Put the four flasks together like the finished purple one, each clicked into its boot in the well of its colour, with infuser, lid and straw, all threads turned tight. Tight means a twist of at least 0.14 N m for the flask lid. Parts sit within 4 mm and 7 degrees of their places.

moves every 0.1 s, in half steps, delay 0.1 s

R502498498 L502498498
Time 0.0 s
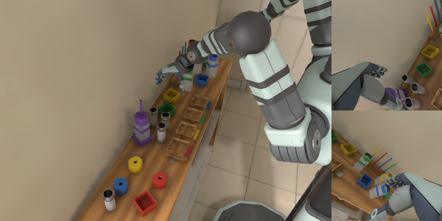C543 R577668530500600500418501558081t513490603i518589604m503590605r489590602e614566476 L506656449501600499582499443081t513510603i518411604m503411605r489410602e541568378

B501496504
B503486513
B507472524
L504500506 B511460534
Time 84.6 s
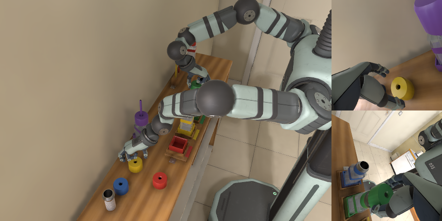C543 R532673472501600500599499514047t513508604i520568606m505568605r492536547e570598482 L472705404500600500599500514067t513501605i520422606m506422605r492466555e529606372

hold
Rt500516499i500493499m499493499
Ri500492499m499492499e492518510
Rt501517498e488528516
Rm500492498e488530518
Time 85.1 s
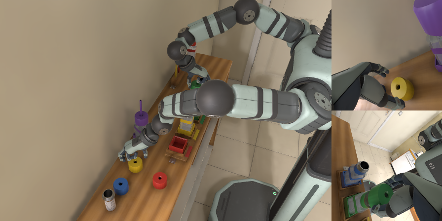C543 R532674472500600500599500514047t512509605i520567605m505568606r492536547e569601484 L472705404500600501599500514067t513501605i520422606m506422605r492466555e529606372

Re490528516 L502502502t500499500m499502500
R504508502 L504510502i500498500m499500500
R504518504500500502500 L504520502t500495501i499501500m500503500r500500499
R504522502 L504532500t500499500i500500499m500501500r500500501
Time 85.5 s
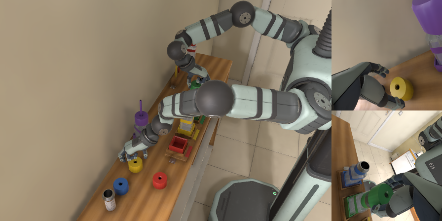C543 R532675473500600500599500514047t513509605i520567605m505568605r492536547e567604485 L472707405500600500599500514066t513500605i520421606m505422605r492466555e528608372

R504522502 L502536500t500501500i500498500r500500501
R504524502 L502530500498500500500t500495500i500501500m500503500r500500499
R504524500 L502518502t500501500i500502500m500499500r500500499
R504522500 L504508500t500500499i499500500m500501500
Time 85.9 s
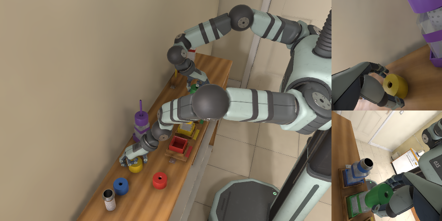C543 R532680473500600500599500514047t513509605i520567605m505568605r492536547e566607484 L472714404500600500599500514061t513497605i520421606m505425606r492466555e526612375

R506516502 L504500500t500494500i500502500m500503499r500500499
R506508502500508500500 Lt500501500i500499500m500499500r500500501
R504502500500516500500 Lt500502500i500502500
R504502502500518500500 L502498502
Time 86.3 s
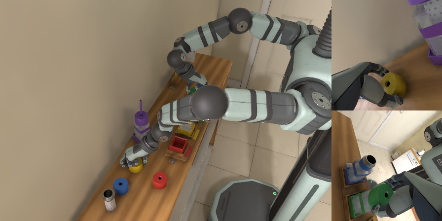C543 R532683473500600500599500510047t513508605i520567605m505568605r492536547e566609484 L473715404500600500599500514060t513496605i520422606m505425605r492466555e526612375

R504502502500518500500
R504502500500520500500
R504504500500530500500
R506504502500564502500
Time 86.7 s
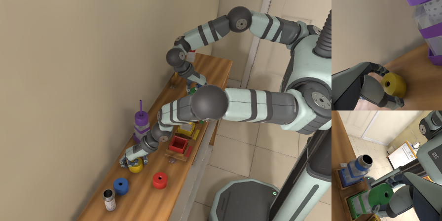C543 R532683473500600500600500496047t512509605i521567605m505568605r492536547e566608487 L472715404500600500599500514062t513498605i520423606m505423606r492466556e526612375

R506504502500600502500
R506504500498616500500
R504504500498620500500
R504504500500620500500
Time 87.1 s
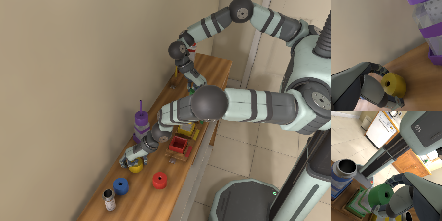C543 R532683473500600500572500431047t512508604i521567605m505568605r492536547e571598498 L472715404500600500599500514062t513498605i520423606m505423606r492466556e526612375

R504504500500612500500
R502498500500480500500t503517498i499493499
hold
R498502500
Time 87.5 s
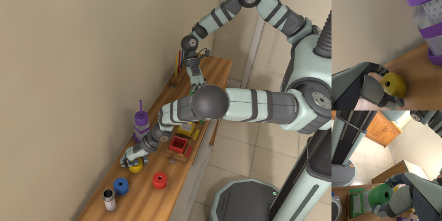C543 R533683472500600500551500414047t513508605i520567605m505568605r492536547e572597499 L473715404500600500599500514062t513498605i520423606m505423606r492466556e526612375

Rm500493499
hold
R506500502500504502500
R506502502500522502500
